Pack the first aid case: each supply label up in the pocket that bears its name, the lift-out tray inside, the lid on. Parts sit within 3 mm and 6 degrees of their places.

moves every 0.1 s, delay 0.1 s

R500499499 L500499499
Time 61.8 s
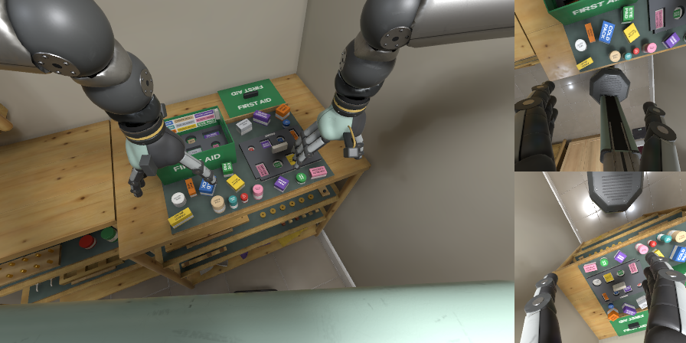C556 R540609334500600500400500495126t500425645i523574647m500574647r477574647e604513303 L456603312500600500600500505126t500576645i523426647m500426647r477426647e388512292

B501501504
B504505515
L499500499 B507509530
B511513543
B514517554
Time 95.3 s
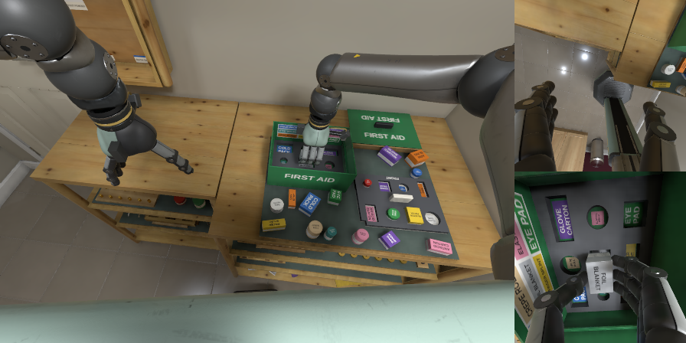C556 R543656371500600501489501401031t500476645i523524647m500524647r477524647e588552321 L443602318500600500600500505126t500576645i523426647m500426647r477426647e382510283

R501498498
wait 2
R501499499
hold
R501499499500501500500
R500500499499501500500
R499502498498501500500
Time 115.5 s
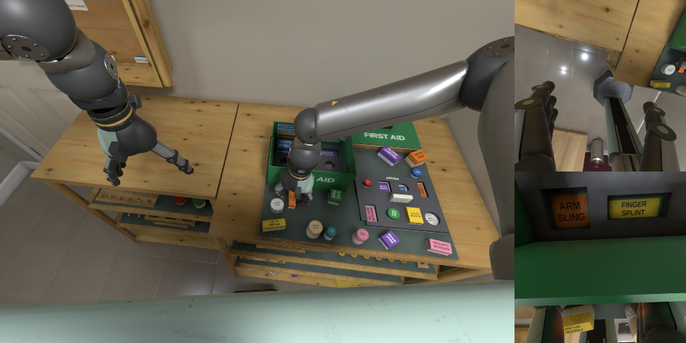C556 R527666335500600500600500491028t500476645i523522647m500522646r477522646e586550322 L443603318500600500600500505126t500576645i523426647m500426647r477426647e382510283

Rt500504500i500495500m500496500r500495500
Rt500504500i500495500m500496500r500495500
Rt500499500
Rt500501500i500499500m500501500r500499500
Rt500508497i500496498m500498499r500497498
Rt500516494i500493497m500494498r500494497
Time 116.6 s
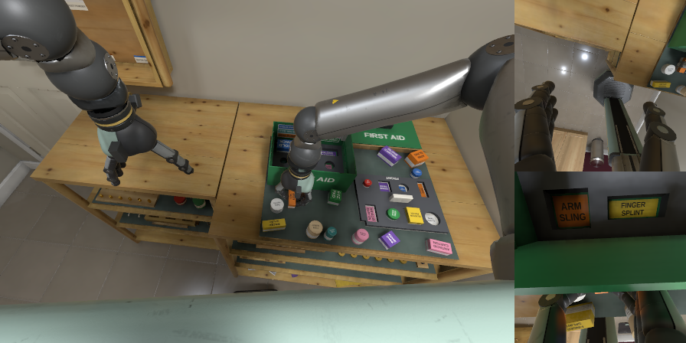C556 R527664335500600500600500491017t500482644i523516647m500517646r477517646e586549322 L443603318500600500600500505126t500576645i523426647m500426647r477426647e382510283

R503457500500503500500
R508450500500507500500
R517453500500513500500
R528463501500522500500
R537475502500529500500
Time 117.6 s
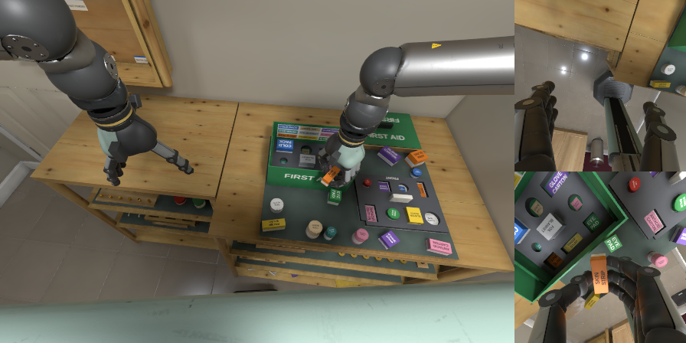C556 R553634338499600501566501425017t500482644i523516646m500516646r477517646e613534305 L443603318500600500600500505126t500576645i523426647m500426647r477426647e381510283

R545499502500537499500
R544500503500537500500
R545500503500537500500
R544499503500536499500
R544499503500536499500
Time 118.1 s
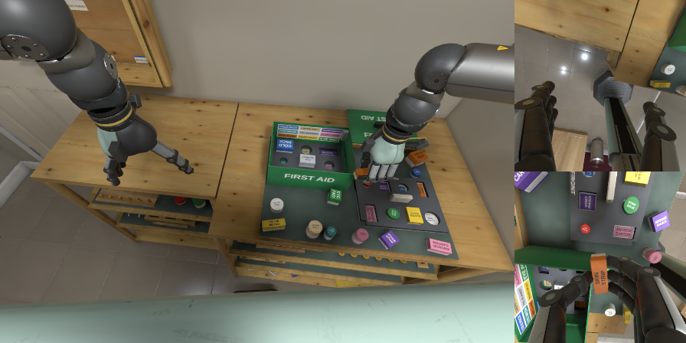C556 R578635340499600500501500400017t500482644i523516646m500516646r477517646e627539291 L443603319500600500600500505126t500576645i523426647m500426647r477426647e381510283

R544499502501536499500e512503481
R545500502501537499500
R544500503500537499500
R544505503500537499500
R543513503500536499500
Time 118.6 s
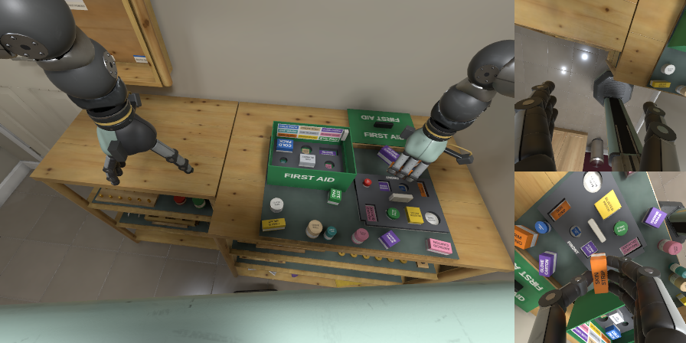C556 R604634342500600500436500423017t500482644i523516646m500516646r477517646e635542280 L443602319500600500600500505126t500576645i523426647m500426647r477426647e381509283

R544524503500536499500
R544534503501536499500
R542539502501535499500
R537537502500531499500e497510510
R529530501500525499500
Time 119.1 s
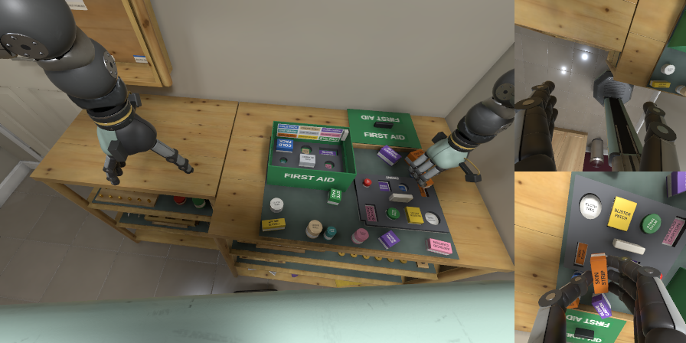C556 R628649345500600500402500482017t500482644i523516646m500516646r477517646e636548277 L443602319500600500600500505126t500576645i523426647m500426647r477426647e381509283

R518518501501516500500
R509508500501508500500
R503502499
hold
hold
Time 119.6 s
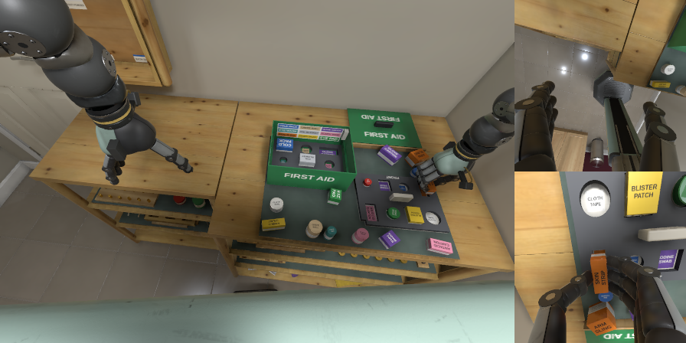C556 R638659345500600499400500510017t500482644i523516646m500516646r477517646e635551280 L442601319500600500600500505126t500576645i523426647m500426647r477426647e381509283

hold
hold
hold
R498498499
hold
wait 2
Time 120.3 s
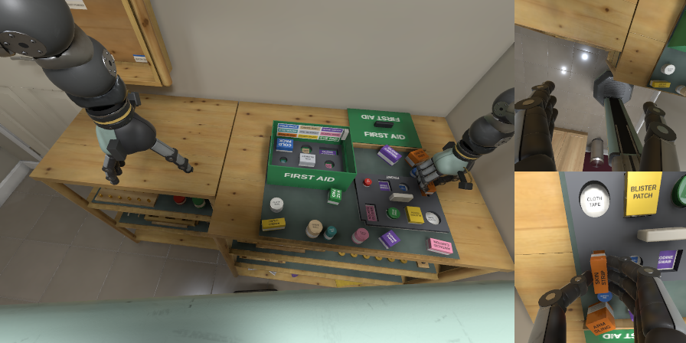C556 R637659345500600499400500509017t500482644i523516646m500516646r477517646e635551280 L443601319500600500600500505126t500576645i523426647m500426647r477426647e381509283

R499500498501501500500
R499501497503501502500
R500502497503501502500
R500503498
R499504499
R498504500
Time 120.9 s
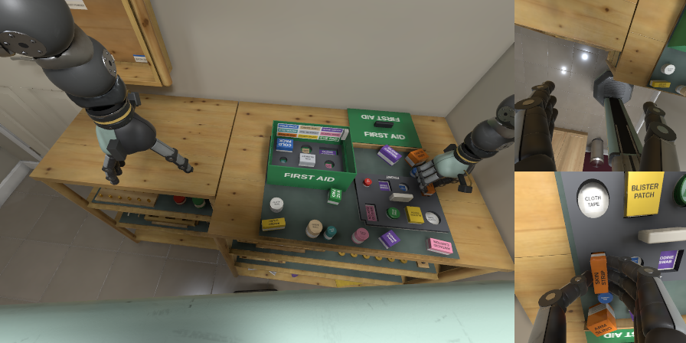C556 R638660345498600502401498511017t500482644i523516646m500516646r477517646e636552278 L443601319500600500600500505126t500576645i523426647m500426647r477426647e381509283

R499504500
R499504499
R499504498
R499504498
hold
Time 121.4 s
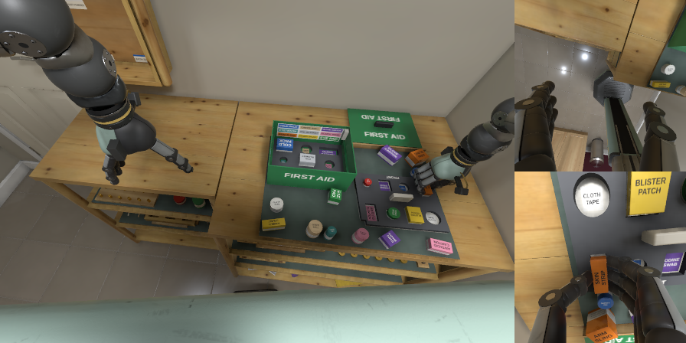C556 R638663345498600502401498511017t500482644i523516646m500516646r477517646e635553279 L443601319500600500600500505126t500576645i523426647m500426647r477426647e381509283

R499499499
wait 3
Ri500491497r500489496
hold
Rt500516493
Rt500508498i500496499m500496499r500495499
Rt500499500i500499500m500500501r500500501
Ri500501500m500501500r500501500
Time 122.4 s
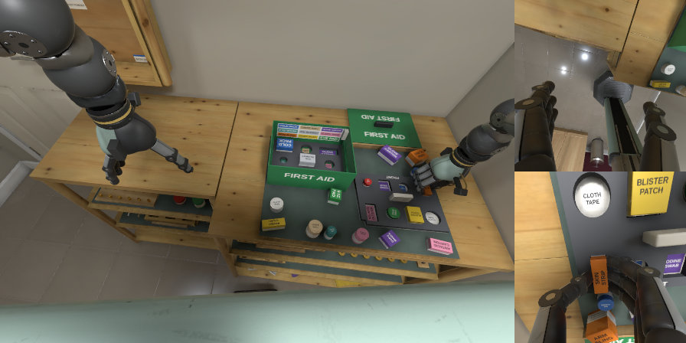C556 R638664345498600502401498511017t500482644i523516646m500517646r477517647e635553279 L443601319500600500600500505126t500576645i523426647m500426647r477426647e381509283

hold
Rt500500499i500501499m500501499r500501499
R499498499t500499500i500502500m500502500r500502500
Rt500494500i500506500m500506500r500506500
R499497499t500490500i500509500m500508500r500508500
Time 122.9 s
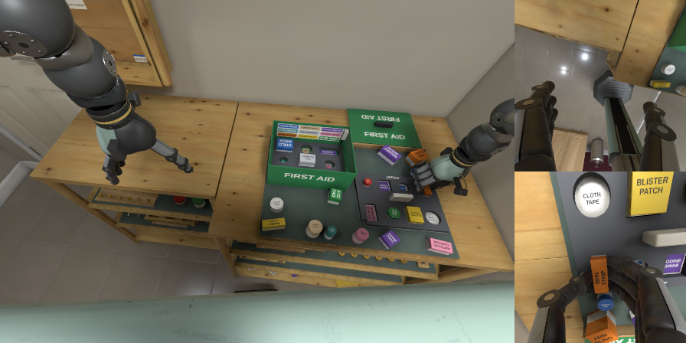C556 R637664345498600502401498511021t500480644i523518646m500519646r477519647e635553279 L443601319500600500600500505126t500576645i523426647m500426647r477426647e381509283

R499494499t500492500i500507500
R499490499t500496500
R499485500
R499479500
R500481506498503500500
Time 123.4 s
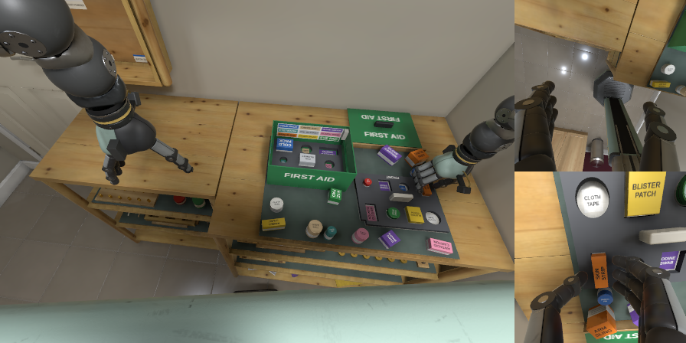C556 R637661345498600502401498511037t500472644i523526646m500526646r477527647e636552278 L443601319500600500600500505126t500576645i523426647m500426647r477426647e381509283

R501488515495508501500
R500495524493512501500
R500499529491514501500
R500500528491513501500e453510558
R499500521494510500500e457512545
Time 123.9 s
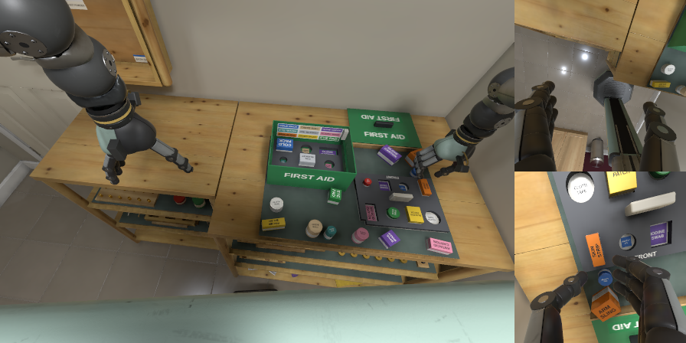C556 R638655355496600493404498527037t500472644i523527646m500527646r477527647e626552293 L442601319500600500600500505126t500576645i523426647m500426647r477426647e381509283

R499497513497507500500
R499498503
hold
hold
hold
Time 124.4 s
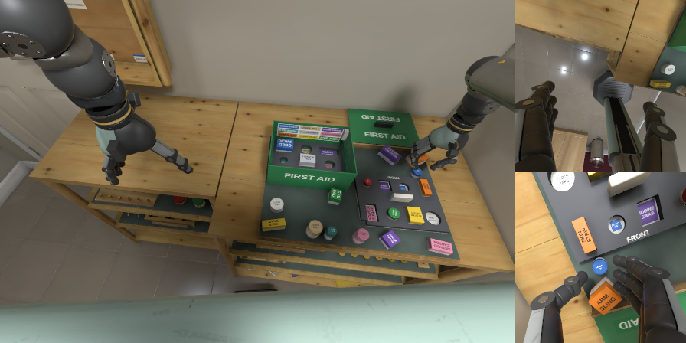C556 R638655361494599487407499537037t500472644i523527646m500527646r477527647e613556307 L443602318500600500600500505126t500576645i523426647m500426647r477426647e381509282

R499503499500500499500
R499508498
R499515497
R499519497
R499516498
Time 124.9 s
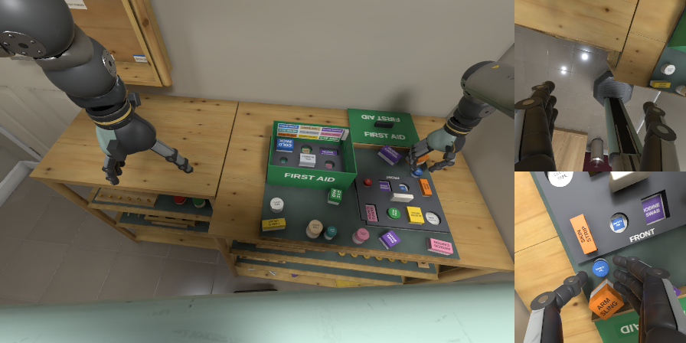C556 R638659361494599487407500537037t500472644i523527646m500527646r477527647e612559307 L443602318500600500600500505126t500576645i523426647m500426647r477426647e381509282

R498510498
R498504498501500499500
R499500499
hold
hold
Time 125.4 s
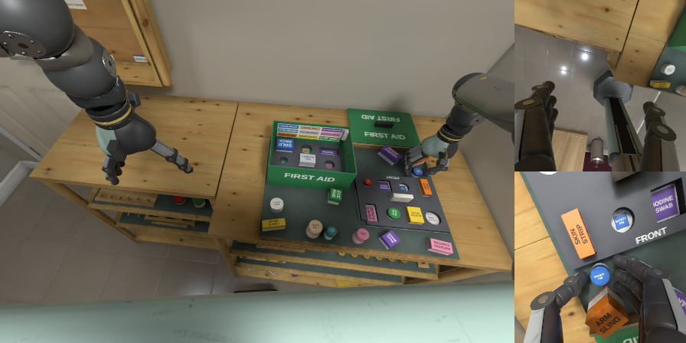C556 R638665361495599487407500537037t500472644i523527646m500527646r477527647e610563308 L443602318500600500600500505126t500576645i523426647m500426647r477426647e381509282

hold
hold
R498499497
hold
R499498497
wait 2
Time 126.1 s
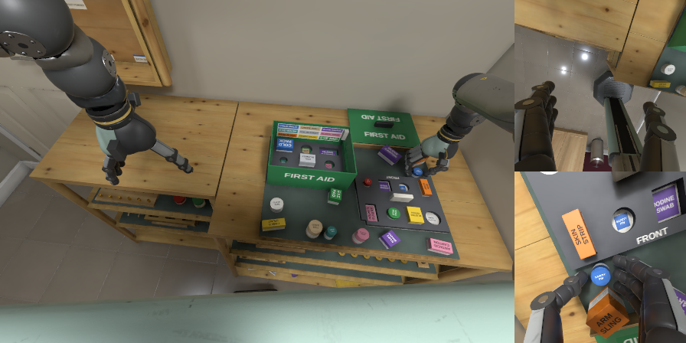C556 R638665361495599487407500537037t500472644i523527646m500527646r477527647e611563307 L443602318500600500600500505126t500576645i523426647m500426647r477426647e381509282

hold
Rt500502500i500497500m500497500r500496500
Rt500504500i500495500m500494500r500495500
Rm500496500r500495500
Rt500504500i500495500m500496500r500495500
Rt500504500i500495500m500496500r500495500
hold
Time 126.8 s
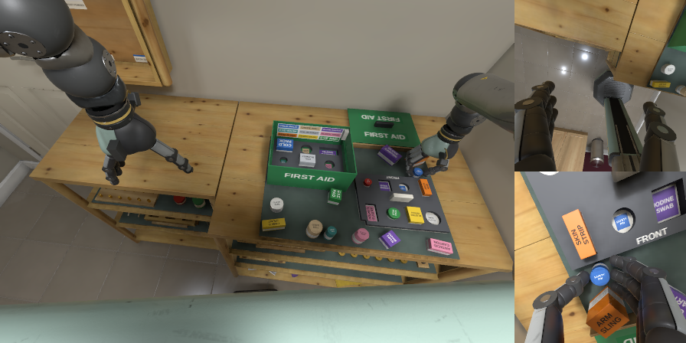C556 R638665361495599487407500537030t500475644i523522646m500522646r477522647e611562307 L443602318500600500600500505126t500576645i523426647m500426647r477426647e381509282

Ri500499500m500499500r500499500
Rt500509497i500497498m500496498r500496498
Rt500516494i500494497m500492497r500493497
Rt500517494i500493498m500490497r500492497
R499496498i500494499m500486496r500493498
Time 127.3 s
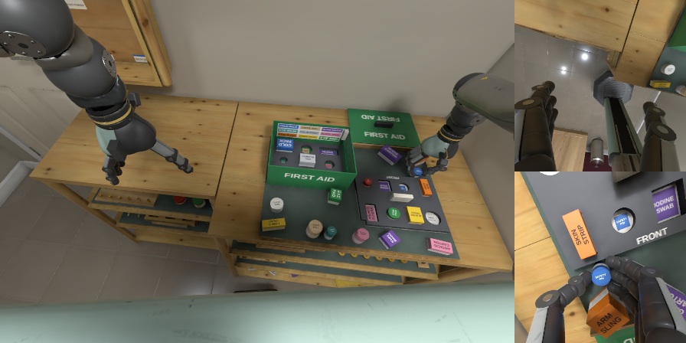C556 R638665361495599487407500537025t500480644i523516645m500523646r477515645e611562307 L443602318500600500600500505126t500576645i523426647m500426647r477426647e381509282

R499490498i500495499m500483495
R498482498500499500500m500480494
R497475497t500511496r500498500
R491476491500497500500t500510496i500499500
R482484483500492500500t500509497
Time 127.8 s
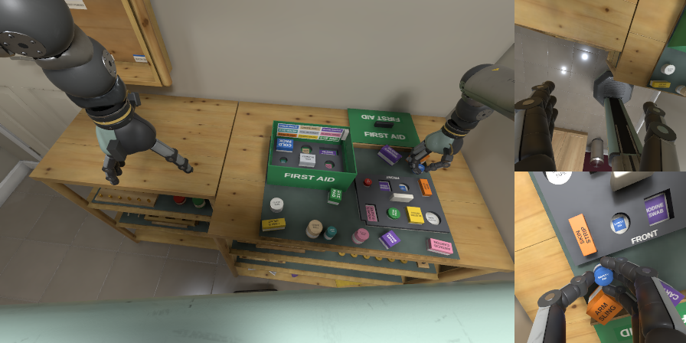C557 R638658361495599487407500536024t500483643i523509643m500525647r477509643e614557305 L443602318500600500600500505126t500576645i523426647m500426647r477426647e381509282

R475494477500487500500i500500501m500483496r500500501
R469502472500484500500t500508498i500501501m500485496r500501501
R470507474500486501500t500507498i500502501m500486497r500502501e514495483
R478509482499490501500t500505499i500502501m500487497r500503501
R488507489499494500500t500503499i500503501m500488497r500503501
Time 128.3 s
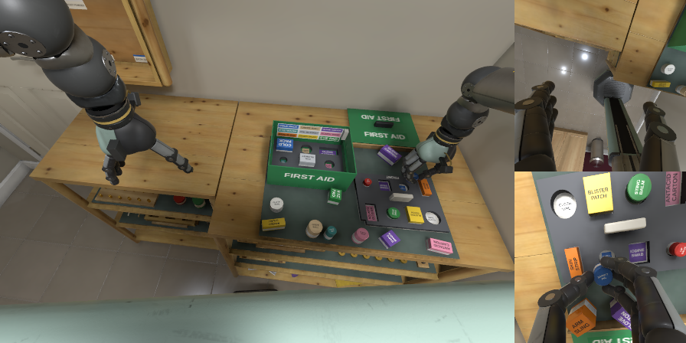C556 R625656349498599487401500515024t500482644i523510644m500524648r477509644e627550293 L443601318500600500600500505126t500576645i523426647m500426647r477426647e381509283

R495503495t500501500i500504501m500490497r500503501
R498500498500500501500t500501500r500503501
Rt500501500i500503501m500492498r500503501
Rm500490497
R500499499t500504499r500501500
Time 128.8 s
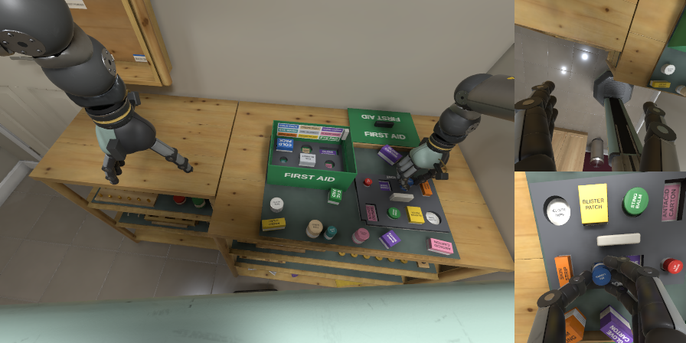C556 R622658347498599486400500509026t500479645i523514645m500523647r477513646e627550292 L443601318500600500600500505126t500576645i523426647m500426647r477426647e381509282

Ri500499500
R500500499500500499500t500507498r500499500
R501502498501501499500m500491498
R501503498
R500504498t500506498m500492498
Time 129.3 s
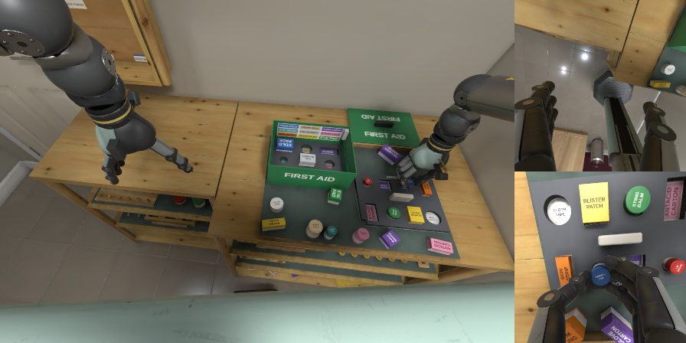C556 R622659347499599487401500510025t500479645i523514646m500522647r477513646e628551291 L443601318500600500600500505126t500576645i523426647m500426647r477426647e381509282

R499504499t500504499
R499504499i500501500m500492498r500501500
R499504499t500503499m500493498
R499504499
R499504499t500503499
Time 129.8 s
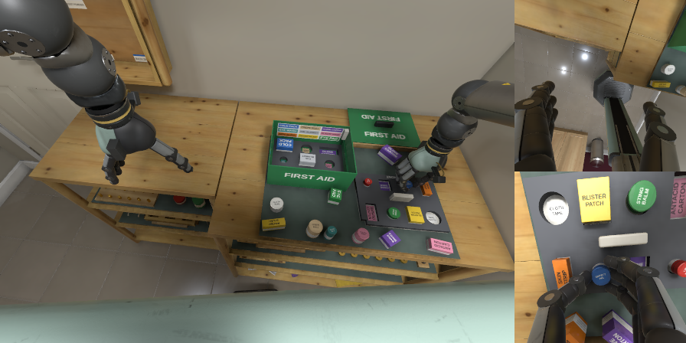C556 R623662346499599487401500510026t500479645i523514646m500522647r477513646e627552292 L443601318500600500600500505126t500576645i523426647m500426647r477426647e381509282

R500504499t500504499m500492498
R499499499t500506498i500499500m500491498
R500498499t500507498r500500501
Rr500499500
Rm500491497
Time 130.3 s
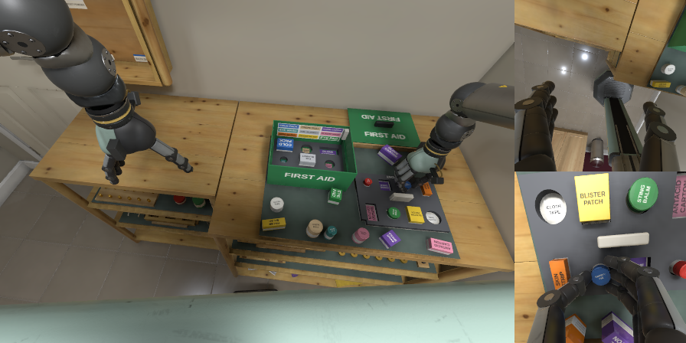C556 R623663347499599487401500510025t500479645i523514646m500522647r477514646e627553292 L443601319500600500600500505126t500576645i523426647m500426647r477426647e381509283

Rm500490497
hold
Rt500506498m500491497
Rt500503499m500496499
R499500499t500499500m500501500
Ri500501500r500501500
R500499499t500499500r500502500
R500498499t500499500i500502500m500501500r500503500
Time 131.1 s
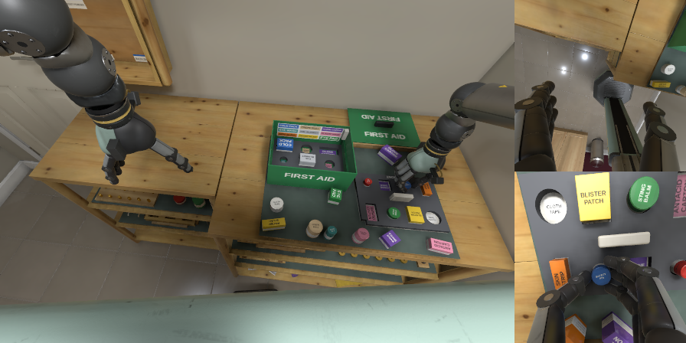C556 R623663347499599487401500510028t500478645i523514646m500523648r477512645e627553292 L443601319500600500600500505126t500576645i523426647m500426647r477426647e381509283

Rt500498500i500503500m500502500r500504501
R499497499t500494500i500507501m500505500r500508501
Rt500493500i500511501m500505499r500511501
R499494498t500495499m500503499
R499490498m500500499r500506500
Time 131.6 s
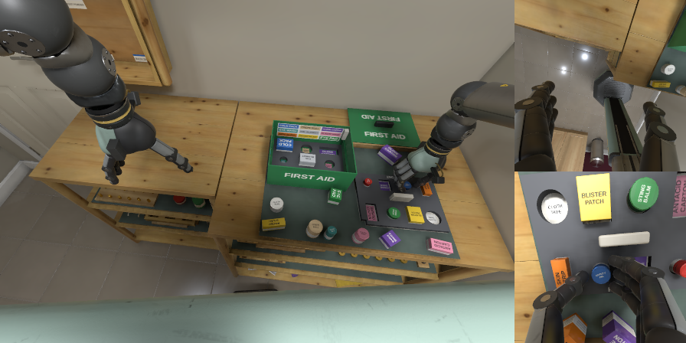C556 R623662346499599487401500510038t500472645i523523647m500528647r477522646e627552292 L443601318500600500600500505126t500576645i523426647m500426647r477426647e381509282

R499486499t500499500r500503500
R499483500500499499500m500499500
R497486505500496498500i500501500
R495492511501491496500
R492496519503485494500
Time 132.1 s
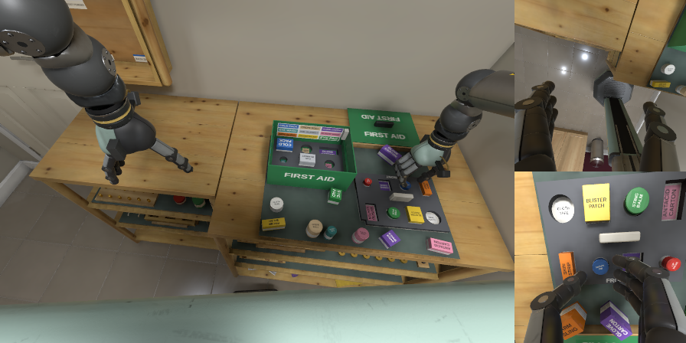C556 R622656348502599487400502506039t500471645i523527647m500527647r477526646e628550292 L443601319500600500600500505126t500576645i523426647m500426647r477426647e381509283

R489498527505479493500
R487499533507474491500
R486500536508471490500
R487500533509473492500
R489500529508477494500e495506506
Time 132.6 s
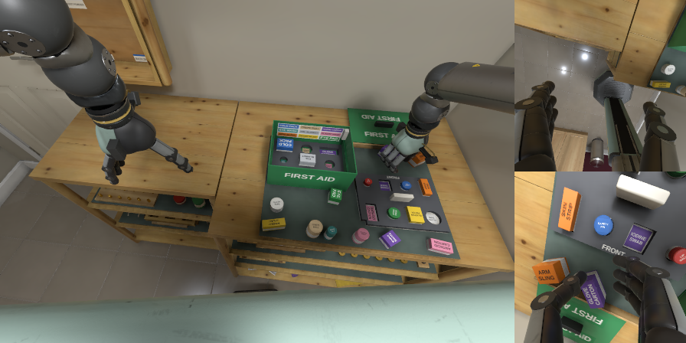C556 R616656366519598504409519463039t500471645i523527647m500527647r477526646e620548300 L443601318500600500600500505126t500576645i523426647m500426647r477426647e381509282

R492501521507483496500e499509502
R496503512505490498500e499508501
R498502505503495499500e500505501
Re498503502
R499498500
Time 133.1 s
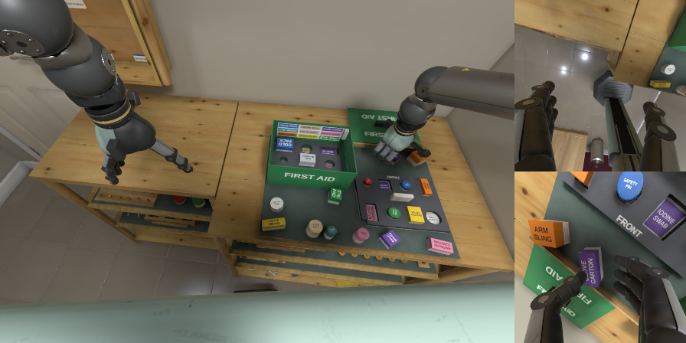C556 R613657374522596517421528446039t500471645i523527647m500527647r477526646e619551301 L443601318500600500600500505126t500576645i523426647m500426647r477426647e381509282

R499499499500500500500
Rt500495500i500497500m500497500r500496500
Rt500475500i500488500m500488500r500487499
Rt500472500i500481494m500482494r500482494
Ri500482494m500482494r500482494
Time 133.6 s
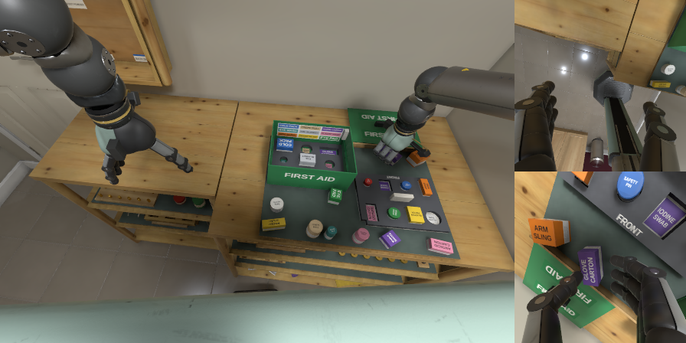C556 R613657375522596517421528446041t500465646i523523647m500524647r477522646e619551301 L443601318500600500600500505126t500576645i523426647m500426647r477426647e381509282

Ri500482492m500482492r500483493
Ri500485493m500486494r500486494
Ri500489495m500488495r500489495
hold
Ri500497499r500497499
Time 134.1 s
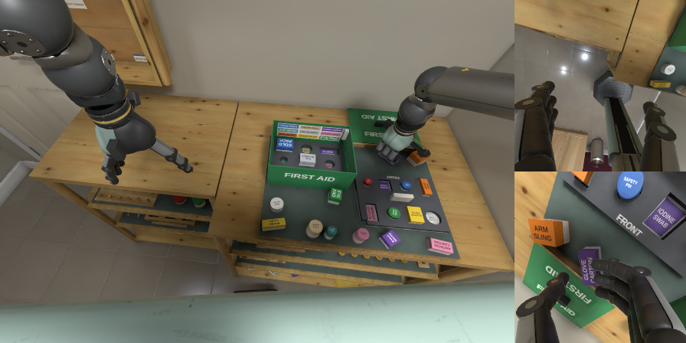C556 R613657374522596517421528446037t500443645i523496637m500497637r477496636e619551301 L443601318500600500600500505126t500576645i523426647m500426647r477426647e381509282

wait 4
R500499499
R501499500
hold
R499499499
hold
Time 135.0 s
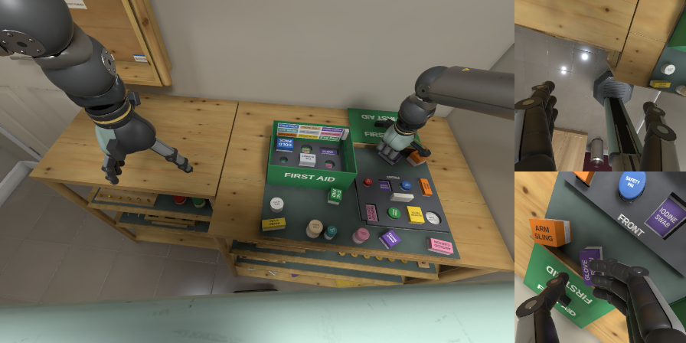C556 R614657375522596517421528446034t500443645i523495636m500494636r477495636e619551301 L443601318500600500600500505126t500576645i523426647m500426647r477426647e381509282

Rt500498500 Le501497504
R498501498
R497505497
R497511496
R498514498
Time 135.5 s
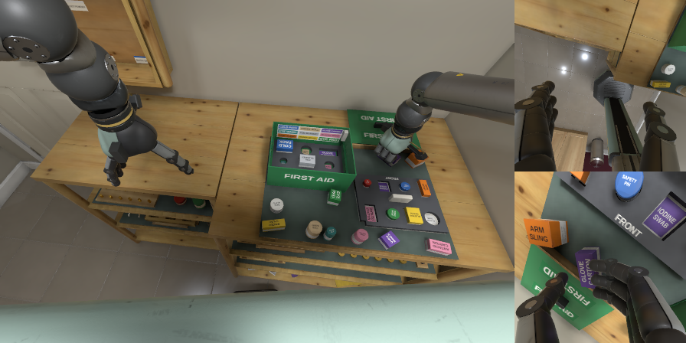C556 R613660374522596517421528446036t500441645i523495636m500494636r477495636e619552302 L443603318500600500600500505126t500576645i523426647m500426647r477426647e381510283

R499513498
R499508499500500499500
R500504499
R501502500
hold
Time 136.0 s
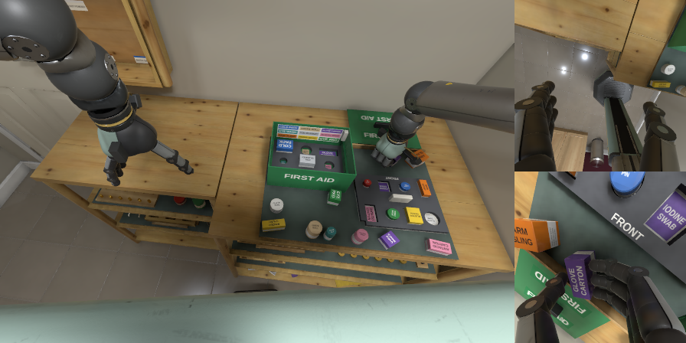C556 R613666374523596517421529446036t500441645i523495636m500494636r477495636e617555303 L443603318500600500600500505126t500576645i523426647m500426647r477426647e381510283

hold
Rt500506500
Rt500510501
Rt500510501
Rt500510501
Rt500510500
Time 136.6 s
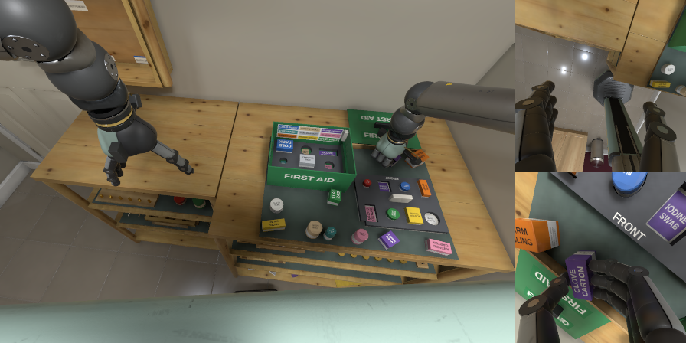C556 R613666374523596517421529446029t500448646i523495636m500494636r477495636e617556303 L443603318500600500600500505126t500576645i523426647m500426647r477426647e381510283

Rt500510500
Rt500510500
Rt500511500i500498499r500498499
Rm500497499
Rt500511500i500496498r500496498
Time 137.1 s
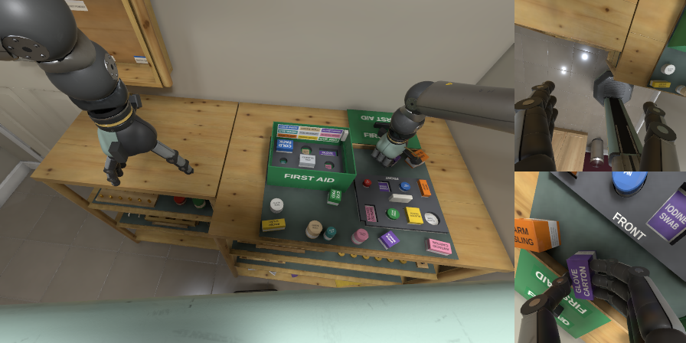C556 R613666375523596517421529446026t500452646i523496637m500496637r477496637e617556303 L443603318500600500600500505126t500576645i523426647m500426647r477426647e381510283

Ri500496497
hold
R500499499
R500494499
R499487499
R497474499500499500500
R494462498500498500500
R484454499500493500500
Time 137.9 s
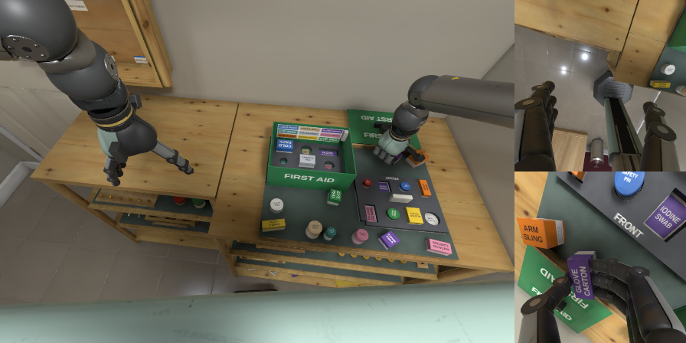C557 R613660374523596517421528445025t500453646i523496636m500496637r477496637e619553302 L443603318500600500600500505126t500576645i523426647m500426647r477426647e381510283

R471451500500486500500e502475496
R457456500500479500500e497477501
R445466500499473500500e492482506
R438479501499469500500e486487512
R437490501499469500500e483493515
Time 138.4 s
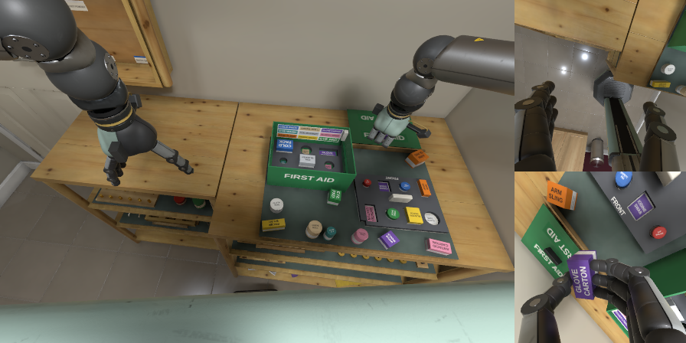C556 R594637375516596524442529424025t500453646i523496636m500496637r477496637e620541300 L443603319500600500600500505126t500576645i523426647m500426647r477426647e381510283

R442496500500472500500e483497515
R452499500500476501500e484496513
R466499499500483501500e488499510
R479498499500490501500e492502507
R491499499500495500500e495501504
